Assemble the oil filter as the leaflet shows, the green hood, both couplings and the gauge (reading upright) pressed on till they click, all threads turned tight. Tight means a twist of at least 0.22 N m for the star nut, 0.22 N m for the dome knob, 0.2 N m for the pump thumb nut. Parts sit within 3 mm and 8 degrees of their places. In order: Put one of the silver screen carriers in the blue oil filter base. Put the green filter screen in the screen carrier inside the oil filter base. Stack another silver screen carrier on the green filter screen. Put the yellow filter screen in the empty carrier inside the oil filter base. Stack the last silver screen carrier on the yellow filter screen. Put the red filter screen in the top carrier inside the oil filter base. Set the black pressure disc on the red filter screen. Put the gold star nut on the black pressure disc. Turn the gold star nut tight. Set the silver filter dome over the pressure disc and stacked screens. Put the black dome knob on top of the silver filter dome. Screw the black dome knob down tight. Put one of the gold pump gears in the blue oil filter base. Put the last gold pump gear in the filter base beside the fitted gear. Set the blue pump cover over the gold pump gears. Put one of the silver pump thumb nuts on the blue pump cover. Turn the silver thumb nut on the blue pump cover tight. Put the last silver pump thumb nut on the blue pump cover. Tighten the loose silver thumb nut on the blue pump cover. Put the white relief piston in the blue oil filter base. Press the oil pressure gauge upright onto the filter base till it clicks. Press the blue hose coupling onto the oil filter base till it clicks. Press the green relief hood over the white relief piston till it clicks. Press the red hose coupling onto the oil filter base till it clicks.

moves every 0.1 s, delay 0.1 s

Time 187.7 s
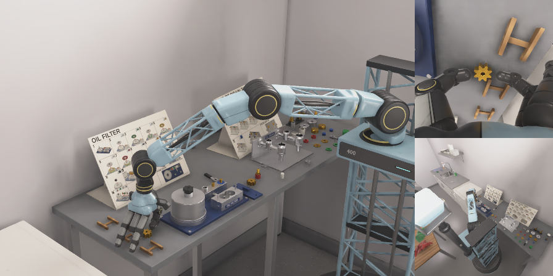C524 R448800701500600500450500413049t500463658i530624657m500535660r470625657e549679723

hold
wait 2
Rt500502500m500498500
Rt500505500m500495500
hold
Rm500495500
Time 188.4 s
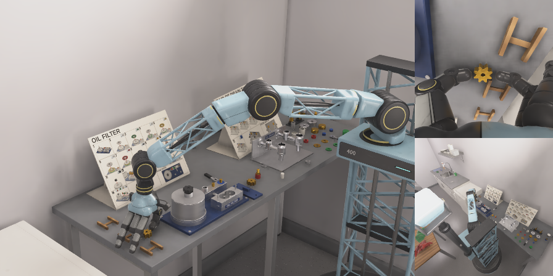C524 R448801701500600500450500413046t500464658i530624657m500533660r470625657e549679723

Rt500503500m500495500
Rt500506500m500495500
Rm500495500
Rm500495500
Rt500498500m500499500
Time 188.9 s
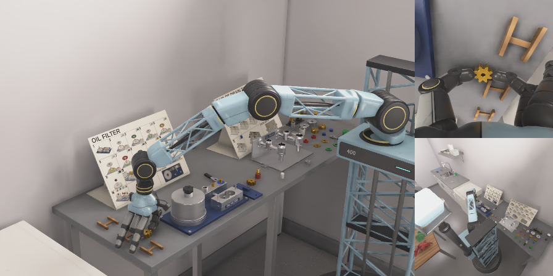C524 R448801701500600500450500413032t500471658i530624657m500526660r470625657e549679723

Rt500502498i500498502m500494497r500497502
Rt500507496i500495505m500487494r500493506
Rt500512494i500493506m500482490r500493506
Rt500511495i500492506m500483492r500492506
Rt500513494i500492506m500481491r500492506
R500499500i500492506r500492506
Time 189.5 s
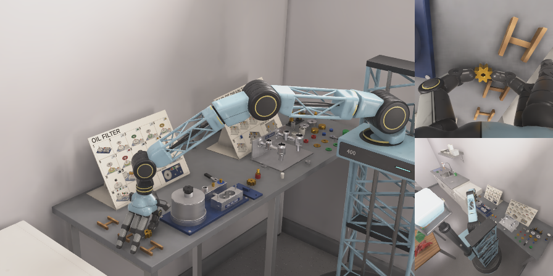C524 R448801701500600500450500413030t500471658i530618663m500524659r470618663e549679723

R500492500i500492505r500492505
R502482500i500492505r500492505
R509466502500497500500t500512494i500492505r500492505
R518455505500493500500i500492505r500492505
R527452509500490500500i500492505r500492504
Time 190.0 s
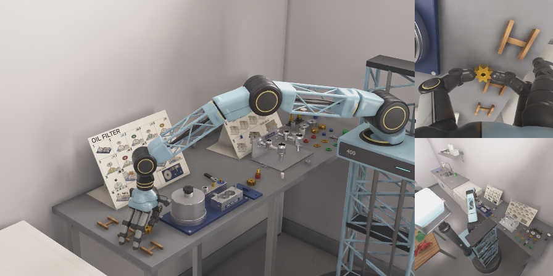C524 R449795701500600500451500413030t500471658i530607670m500524660r470606671e550672723

R532454511500488500500i500493504r500494503
R536457514500486499500r500495502
R540458517500485499500r500496502
R544461520500484499500
R550465524501482499500
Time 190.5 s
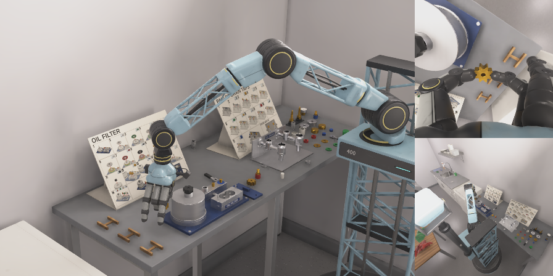C524 R465772707499600499472499404030t500471658i530598675m500524660r470597675e561640729

R554472530501480499500
R556482536501479499500
R556494540500479498500
R553507543500480498500
R550518545500481499500
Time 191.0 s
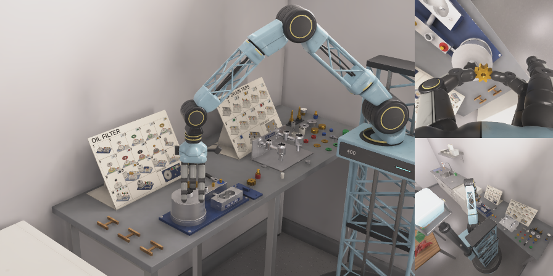C524 R492760723498600500506500400030t500471658i530598676m500524660r470595676e578615743

R546527546500482499500
R541531544500483499500
R534533540500486499500
R527531533500490499500
R520525524501494499500
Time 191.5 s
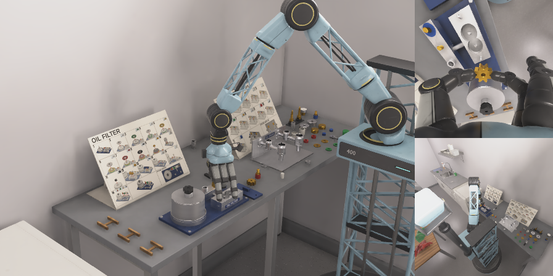C524 R514774745499600499537500407030t500471658i530598676m500524660r470595676e581611758

R512520515501497500500
R506517507
R502515502500500500500
R500509500
hold
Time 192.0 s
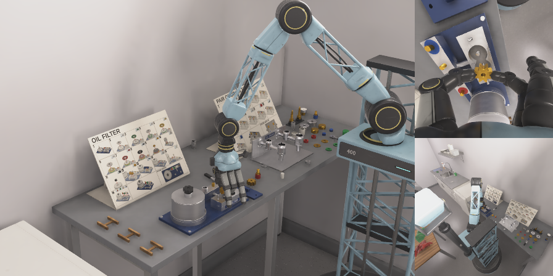C524 R521785753500600500542500409030t500471658i530598676m500524660r470595676e577615762

hold
hold
hold
R500504500
R500509500499499500500
R500511500
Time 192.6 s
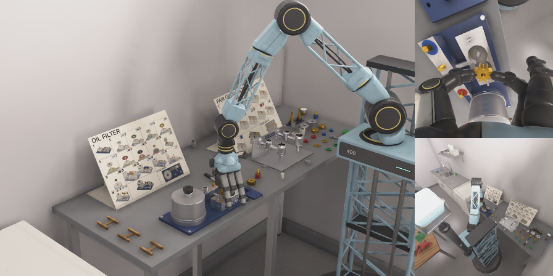C524 R520786753500600500542500409030t500471658i530598676m500524660r470595676e576616762

R500508500
R500504500
hold
hold
hold
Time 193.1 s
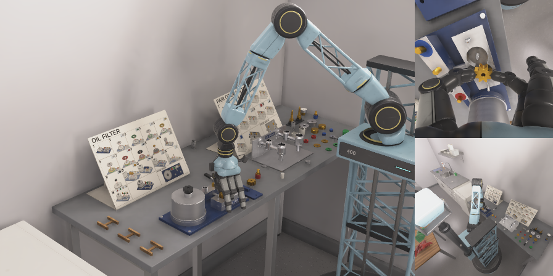C524 R520790753500600499543499410030t500471658i530598676m500524660r470595676e574619763

hold
R500500500t500506497m500490496
R500501500t500501500m500499500
Rt500499500m500501500
hold
Rt500498500m500502500
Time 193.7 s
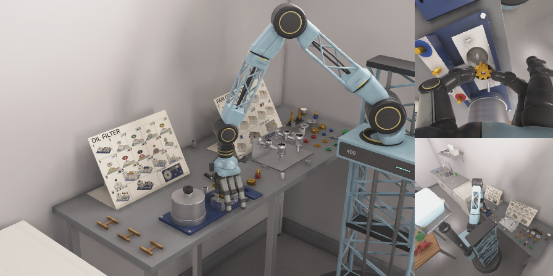C524 R520790753500600499543499410030t500471658i530598676m500524660r470595676e574619763

Rt500496500i500513492m500505500r500515492
Rt500493500i500520487m500508500r500517491
R500499500t500493500i500520487m500509500r500517490
R500492500t500495500i500515489m500506500r500516489
R501486501500501500500i500510492r500513490
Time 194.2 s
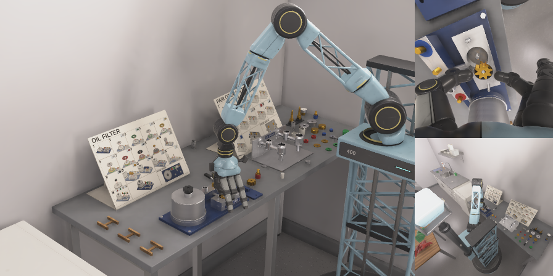C524 R520790753500600499543499410045t500465658i530616664m500533660r470611668e574619763

R504482505500507500500r500511491
R507483510500515500500e514485495
R511483518500525500500e516484494
R515483524500533500500i500501499e517483496
R517484528500539500500e516484498
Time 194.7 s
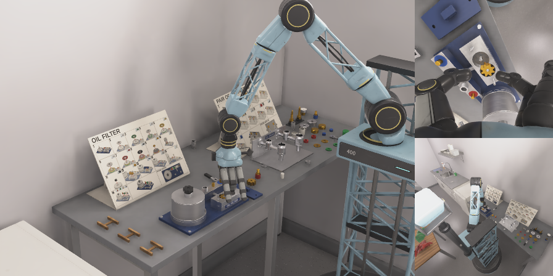C524 R524781758499600499518499402048t500463658i530624658m500534660r470624657e580612762

R518488528500541499500e514487496
R517491526501542499500e511490495
R517493526501542499500e509492494
R516495526500541499500e507494494
R516498526500541499500e504497495
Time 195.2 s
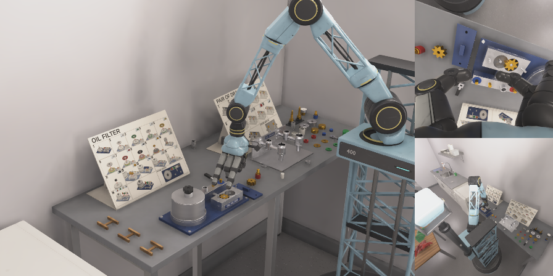C524 R532776772499600500447499415048t500463658i530624657m500534660r470624657e587605761

R515501525500541499500
R516502525501541499500
R516505525501541500500
R516507525500541500500
R517510526500542500500
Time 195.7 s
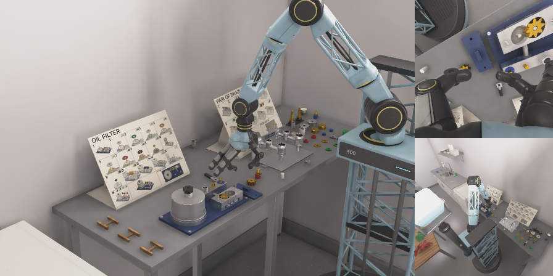C524 R540777785499600500403499474048t500463658i530624657m500534660r470624657e588605759

R517512527500541499500
R516515526500538499500
R515516524500533500500
R513516520501526500500
R509515515501519500500
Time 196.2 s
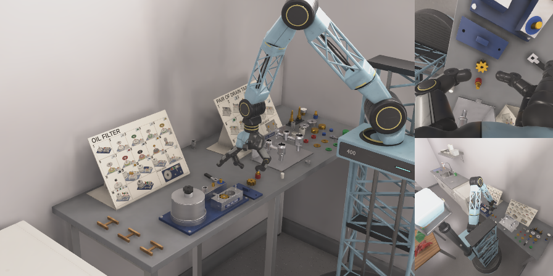C524 R548784798500600500409500541048t500463658i530624657m500534660r470624657e583609763

R505515507500511500500
R502514503
R500508501500501500500
R500503499
hold
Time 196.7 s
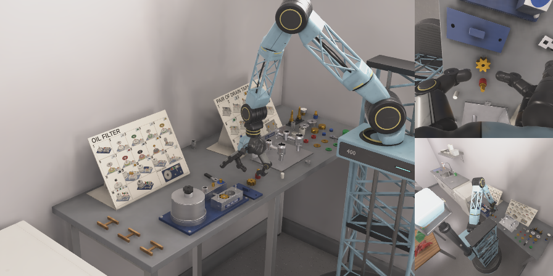C524 R550790801500600500416500553048t500463658i530624657m500534660r470624657e579614768

hold
hold
hold
R500509500
R501518500500499500500
R501522500
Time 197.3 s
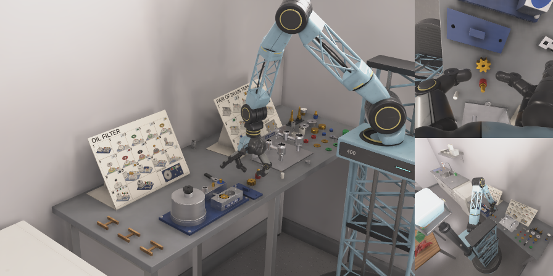C524 R550791801500600500415500553048t500463658i530624657m500534660r470624657e578614769

R500520500
R500515500
R500512500
hold
hold
